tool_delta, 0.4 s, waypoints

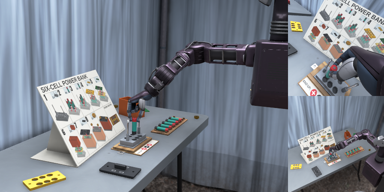R -25 386 1227, -7 96 -27, -98 -3 18, 6, tips 13 26 105, 13 52 106, 5 37 54, -8 35 48, -18 34 44. Base. Camera 505, 1 23 97, 100 -3 0

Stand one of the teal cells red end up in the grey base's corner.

R492499530499500500494t500508498i501491498m500500500r500500500l500500500 B500500500
